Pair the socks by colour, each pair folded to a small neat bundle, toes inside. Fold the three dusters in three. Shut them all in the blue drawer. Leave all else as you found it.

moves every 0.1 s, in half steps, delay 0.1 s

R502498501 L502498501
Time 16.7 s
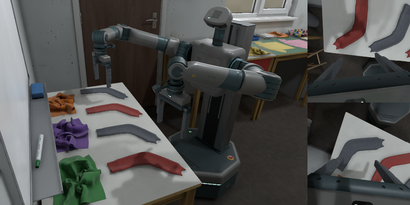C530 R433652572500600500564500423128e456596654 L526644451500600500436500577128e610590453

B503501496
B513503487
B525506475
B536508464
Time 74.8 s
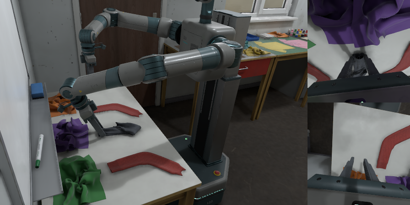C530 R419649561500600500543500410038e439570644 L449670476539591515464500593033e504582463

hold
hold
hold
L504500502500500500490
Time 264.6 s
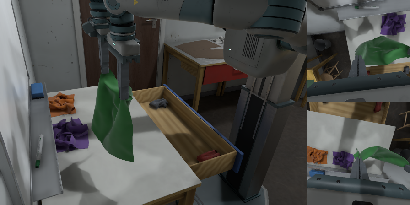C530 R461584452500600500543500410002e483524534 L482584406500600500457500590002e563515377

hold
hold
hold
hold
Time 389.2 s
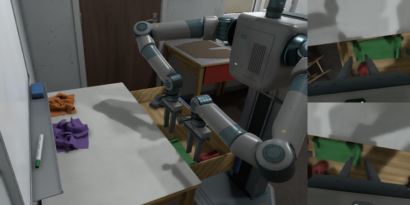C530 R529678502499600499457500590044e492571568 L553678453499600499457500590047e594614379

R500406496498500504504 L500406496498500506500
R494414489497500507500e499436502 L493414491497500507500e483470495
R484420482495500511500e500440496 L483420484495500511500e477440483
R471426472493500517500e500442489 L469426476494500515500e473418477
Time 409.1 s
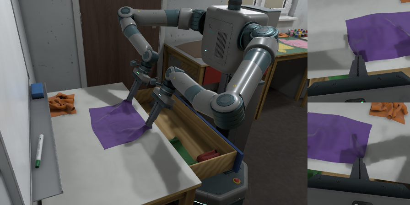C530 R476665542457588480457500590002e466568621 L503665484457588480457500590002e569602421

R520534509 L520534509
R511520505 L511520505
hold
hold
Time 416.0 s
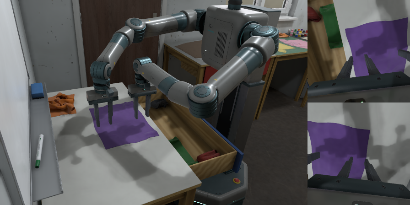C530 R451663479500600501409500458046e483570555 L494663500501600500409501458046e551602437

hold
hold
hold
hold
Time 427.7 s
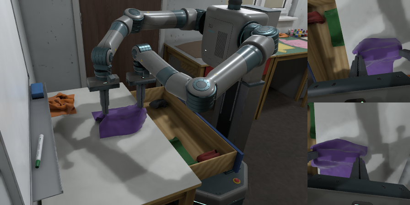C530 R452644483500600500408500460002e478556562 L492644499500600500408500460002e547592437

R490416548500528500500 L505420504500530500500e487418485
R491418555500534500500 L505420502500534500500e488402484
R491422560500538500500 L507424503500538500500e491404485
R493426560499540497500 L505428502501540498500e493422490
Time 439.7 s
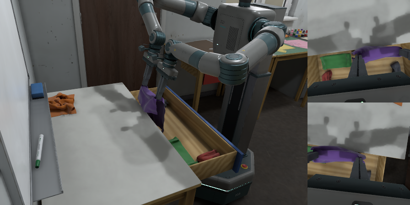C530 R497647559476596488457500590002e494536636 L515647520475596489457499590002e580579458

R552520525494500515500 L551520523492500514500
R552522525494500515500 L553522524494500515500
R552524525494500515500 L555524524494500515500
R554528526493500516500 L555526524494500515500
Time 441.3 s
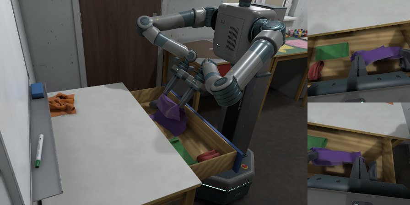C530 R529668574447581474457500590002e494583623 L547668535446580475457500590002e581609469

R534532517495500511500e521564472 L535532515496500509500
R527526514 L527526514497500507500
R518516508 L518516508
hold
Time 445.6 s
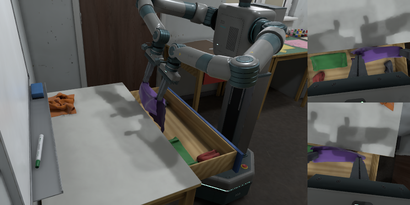C530 R495639558474596505458484589002e493542631 L513646519474596505457484589002e586576452

hold
hold
hold
hold
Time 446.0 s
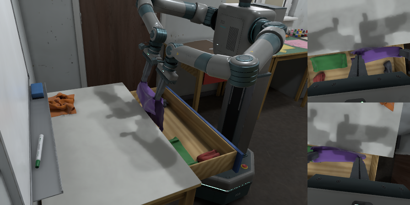C530 R494639557475597505458484589002e493542631 L512646519474596505458484589002e586576452

hold
hold
hold
hold
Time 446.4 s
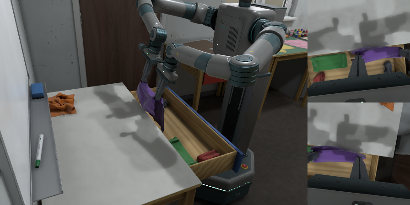C530 R494639557475597505458484589002e493542631 L512646519474596505457484589002e586576452

hold
hold
hold
hold
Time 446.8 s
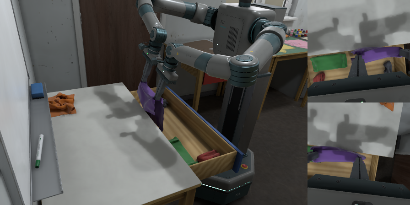C530 R494639557475597505458484589002e493542631 L512646519474596505457484589002e586576452

hold
hold
hold
hold
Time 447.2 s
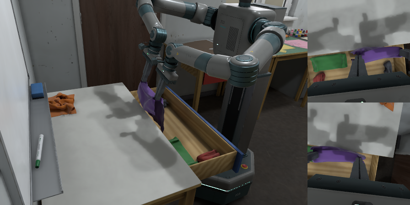C530 R494639557475597505458484589002e493542631 L512646519474596505457484589002e586576452

hold
hold
hold
hold
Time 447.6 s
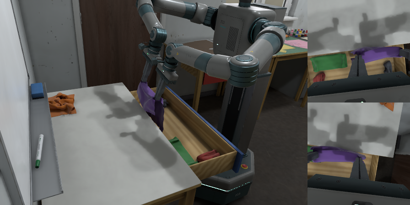C530 R494639557475597505458484589002e493542631 L512646519474596505457484589002e586576452

hold
hold
hold
hold
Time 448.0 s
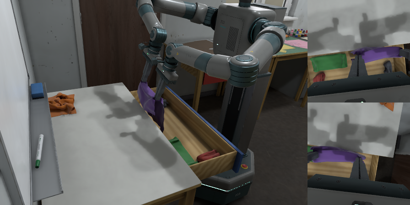C530 R494639557475597505458484589002e493542631 L512646519474596505457484589002e586576452

hold
hold
hold
hold
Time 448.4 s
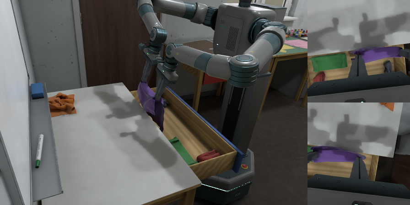C530 R494639557475597505458484589002e493542631 L512646519474596505457484589002e586576452

hold
hold
hold
hold
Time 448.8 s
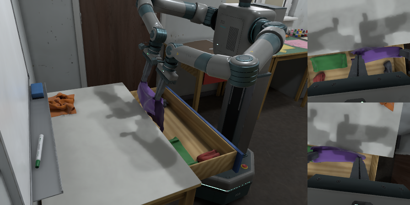C530 R494639557475597505458484589002e493542631 L512646519474596505457484589002e586576452

R499500502 L500498500
R486510496496500498500 L489502495495500498500
R477520492493500497500 L480506491491500496500
R483528495490500498500 L484510493
R497528503493500501500 L496514498493500501500e490502509
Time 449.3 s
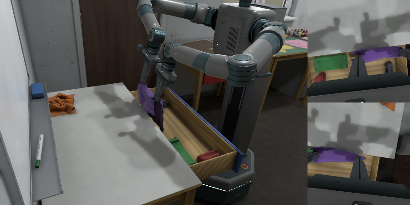C530 R492641556476597503458487590002e492545632 L510647518476597502457487589002e584576454

R516526509492498508500 L516516507495500506500e503504499
R531522514495498511500 L531520514493500510500
R542522519494498513500 L542522519494498513500
R547522523494500513500e499508497 L548524521494498513500
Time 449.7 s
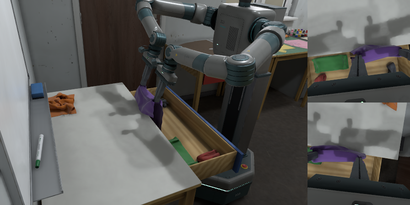C530 R495646558472596499457489590002e492547633 L513650519472596499457488590002e585577454

R549522524494500513500 L549526522494498513500
R549522524494498513500 L549528524494498513500
R547522523494498513500 L547526523494498513500
R547526523495498511500 L547526523495498511500
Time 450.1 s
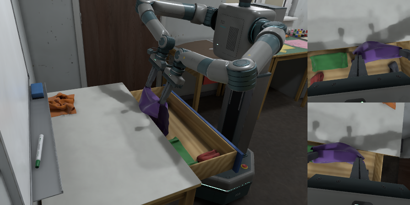C530 R502649561465594495457489590002e491549633 L520654523465593496457488590002e587582453

R545526522495500511500 L547526523495500511500
R547526523497500512500 L548528521495500511500
R547526523497500512500e501532474 L547528523495498511500
R549528524497498512500e502534470 L548528521495498511500
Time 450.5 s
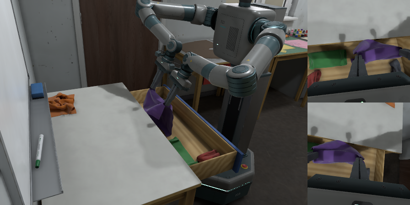C530 R509654565459591493457488590002e491554630 L528659526459591493457488590002e588588453

R549528524497498512500e501540472 L549528524495498511500
R549530524497498512500e504544467 L549530524496500509500
R549530524496500509500e506548468 L549532524496500509500
R547532523496500509500e506550466 L547534523496498509500e503532508
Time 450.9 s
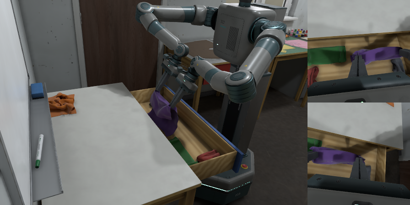C530 R517659568454588490457488590002e492561625 L535664530454588491458487590002e589596455

R549536524496500509500e510558463 L549538522495498511500e508550517
R549540524497498512500 L550542525495498511500e509558519
R552546525497498512500 L552548525495498511500
R552550525497498512500 L552550525495498511500
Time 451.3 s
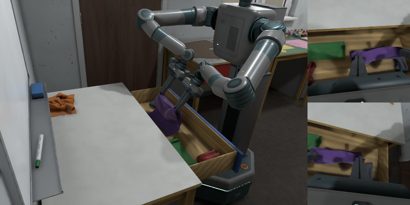C530 R524665572449585488457487589002e494570619 L542671533449585488457487590002e590604458

R550550525497500512500 L552552525497498512500
R549548524498500510500e523580462 L549550524498498510500
R542540519499500508500e522564466 L542542519499500508500
R533532515498500505500 L533532515498500505500
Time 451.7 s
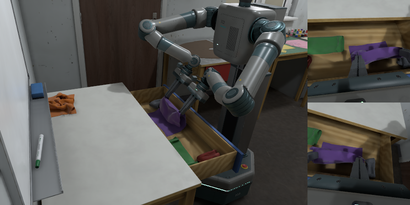C530 R532673575445582486457486589002e497584613 L550679537445582487457486589002e594615462

R520520509498500504500 L522520510
R510510507
hold
hold
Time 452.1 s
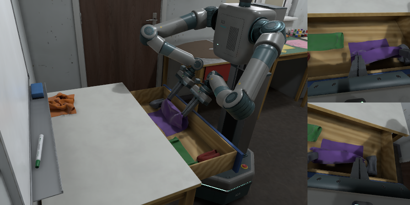C530 R534676576444581486457486590002e499588611 L553682538444581486458486589002e595619464

hold
hold
hold
R502500501
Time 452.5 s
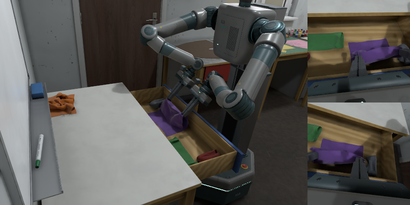C530 R534676576444581486457487589002e499588611 L553682538444581486458486589002e595619464

hold
hold
hold
hold
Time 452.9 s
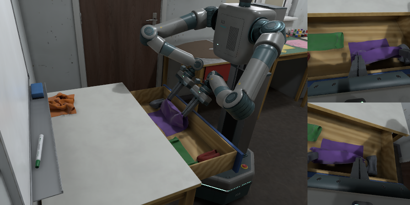C530 R534676576444581486457486589002e499588611 L553682538444581486458486589002e595619464

hold
hold
hold
hold
R495512498 L495508496497500501500
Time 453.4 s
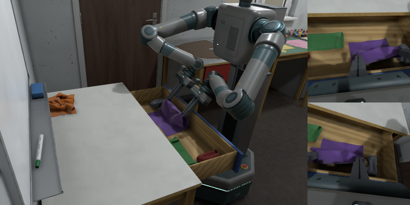C530 R534676576444581486457486589002e499588611 L553682538444581486458486589002e595619464

R488522492498500499500 L489518491496500498500e496494498
R479526488496500498500 L480520487e494488495
R471522487497500497500 L472516485497500497500
R465516485498502495500 L466510483500500496500
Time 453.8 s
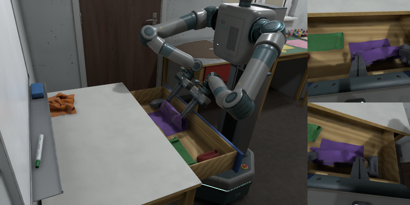C530 R532679575444582485457487590002e498588613 L550684536444581485457488590002e595617464

R462512483501502494500e484470526 L462508483501502494500
R462512483501502492500e483468528 L462508481502502490500
R463514484502500490500e485470528 L463510484502502490500
R464518486501500487500e486472531 L465514485503502488500
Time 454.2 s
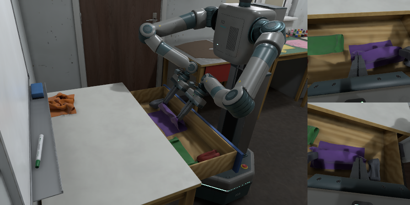C530 R526682572447584485458489590002e496584617 L544686533447584485457489590002e593613462

R467520485502502486500e485476533 L467516485504502486500
R469522486503502484500e488492543 L467516485503502484500
R469524486503502484500e489510554 L469518486503502484500
R471524487504502482500 L473518488504502482500
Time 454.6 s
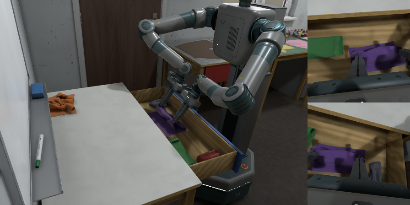C530 R521685569454588487457491590002e494583623 L539689531454588487457491590002e591609460

R472524490502502481500 L474518489504500482500
R474524489502502481500 L477520488504500480500
R476526489504500480500 L477520488504502480500
R478528490504500480500 L479520488505502478500e478476505
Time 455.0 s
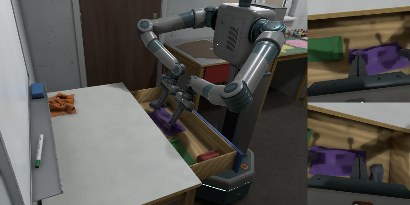C530 R516690567463592489458493590002e493583628 L535692529463592489457494590002e589606461

R480528491503500477500 L480520491505502478500e474476508
R479532493504502476500 L480522491504500476500
R479536493503502473500 L480524491505500474500
R482536492505502474500 L482524492505500474500
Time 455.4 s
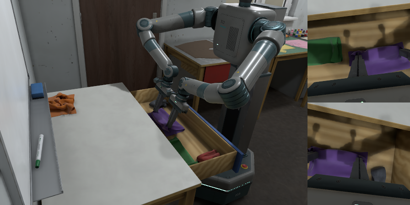C530 R513695566475596492457496590002e493582631 L531696527475596492457496590002e585603462

R485530494504500476500 L485520494504500476500
R491518496501500483500e500498500 L491512496
R496508498
hold
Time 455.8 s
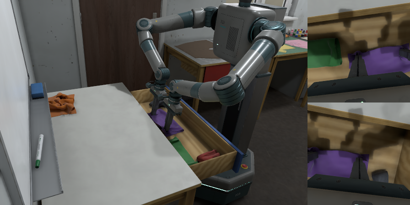C530 R510699565487599494457500590002e492582632 L529699526487599494457499590002e582602464

hold
hold
R507486503500500504500 L507488503500502504500
R515472506501500512500 L515476506500500511500
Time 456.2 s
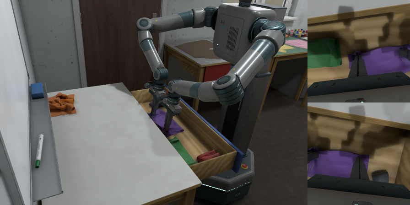C530 R510700565488599494457500590002e492582632 L529699526487599494457500590002e582602464

R524454511501500518500 L524464511499500517500
R531444514499500522500 L531456514499500522500
R534440517498500523500e499482482 L535454515498500523500e522494479
R538442519498500525500e502484477 L538454517496500524500e522500481
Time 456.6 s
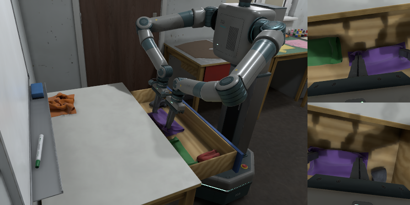C530 R514693566479598493457497590002e492579631 L532694527478597494457496590002e586602461

R539442520497498527500 L540454518495498526500
R543444521496498529500 L544454519495498526500
R546448520496498529500 L547458523494498528500
R549452522496498529500 L549462524494498528500
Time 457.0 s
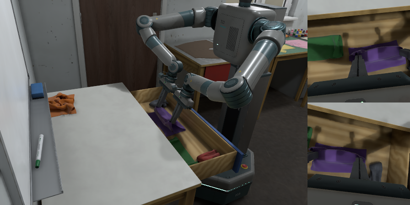C530 R520684569465593491457493590002e493578627 L538687530465593492457492590002e589604459

R553458524493498530500e517526442 L552470525493496530500e517542512
R556464527493498530500 L554474526493496530500e514548517
R554472526494498528500 L556480527494496528500e512552523
R549478524496498524500 L549482524494496524500e512550523
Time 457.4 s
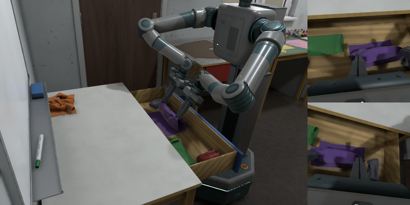C530 R528678573451586487457489590002e496583618 L546683534450586488458488590002e592611461

R532484516497500516500 L534488517
hold
R507496503
hold
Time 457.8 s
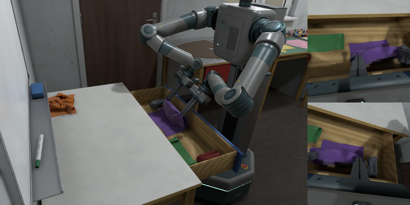C530 R533675575444581485458487590002e498587612 L551681537444581485457487589002e593615463

hold
hold
hold
R501512503 L502510501
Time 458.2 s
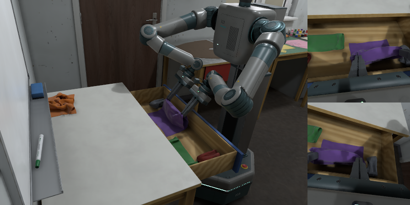C530 R533675575444581485458487590002e498588612 L552681537444581485457487589002e593616464

R499524502498500499500 L500520500498502499500
R495526502501500494500 L495522498501502494500
R490518498503502488500 L489512495503502488500
R483508495508504477500 L484504493508504477500
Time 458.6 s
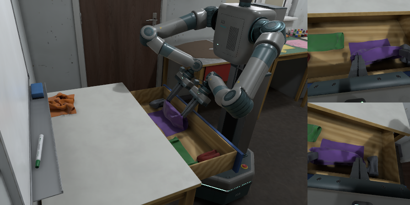C530 R533679575445582485458488590002e498589614 L551684537445582485458488590002e593616463

R478502490514504469500e473438547 L480500491512504468500e485436469
R476500489516504463500e472428553 L478498490516504463500e483428469
R474498489515504461500e475428550 L476496489517504462500e483426470
R476498489514504463500 L476496489516504463500e485434476
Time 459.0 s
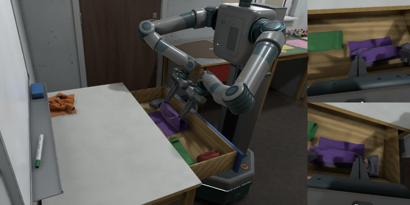C530 R529680574458591493458487590002e494579621 L548684535459591492457489590002e591606459

R478498490512504464500 L478496490515504465500
R480500491511504465500 L480496491515502467500
R478502490510502467500 L482498492512502468500
R478502490511502470500 L482498492511502470500
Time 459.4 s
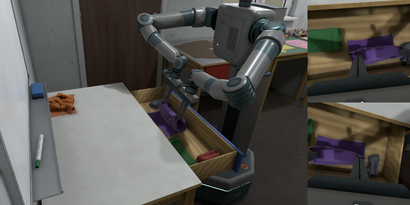C530 R525680572477597500457489590002e492573628 L544684533477597500457490590002e589598457

R478504490510502472500 L482500492511502470500
R478504490510502472500 L482500492510502472500
R478506490510502472500 L480502491510500472500
R478508490510500474500e500500500 L480504491510500474500
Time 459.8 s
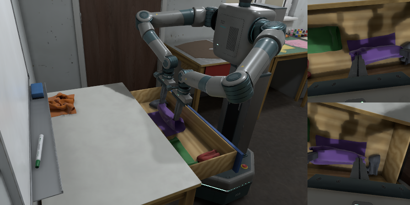C530 R522681570493600507456491589002e491571630 L541685532493600506456492590002e586594457

R479510488510500474500 L480506491511500474500
R479514488509500475500 L480508491511500476500
R479518488509500475500 L480512491511500476500e475500522
R476520489508500477500 L480516491508500477500
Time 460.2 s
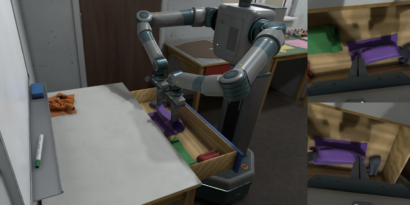C530 R518683568508599512455492589002e492573629 L537686530508599512455493589002e583594459

R476522489508500477500 L480518491508500477500
R476524489507500479500 L480520491507500479500
R478526490507498479500 L482520492507498479500
R479526493506498481500 L484520493506498481500
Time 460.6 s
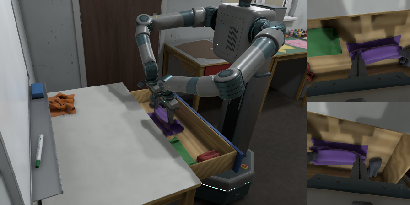C530 R514687566520597517454494589002e493578627 L534689528520597517454494589002e579595464

R484522493505498485500 L487518494505498485500
R489516495
L496506498
hold
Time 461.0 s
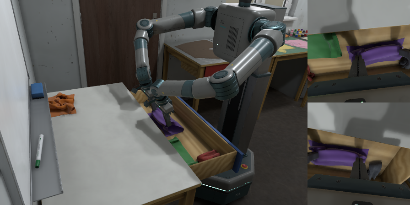C530 R511690565528594520453496588002e494583625 L532692528528594520453496588002e577598467

R501498503500500500500
L502498501
hold
hold
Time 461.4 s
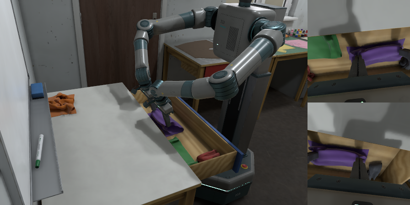C530 R511691565528594520453496588002e494583625 L532692528528594520453496588002e577598467

R505496502498500505500 L504496502498500504500
R509492504495500511500 L507492503496500509500
R515486506495502517500 L513490506493502516500
R520482509492502523500 L517486505490502522500
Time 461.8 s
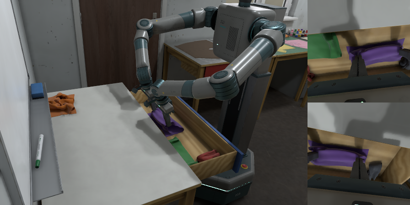C530 R512690566524595518453495588002e493581626 L532692528524595518453495588002e578597465

R524478511490502526500 L520484509490502526500
R525478513489502530500 L520482509489502530500
R527478514489502530500 L522482510489502530500
R527476512489500530500 L524482511489502530500e521488477
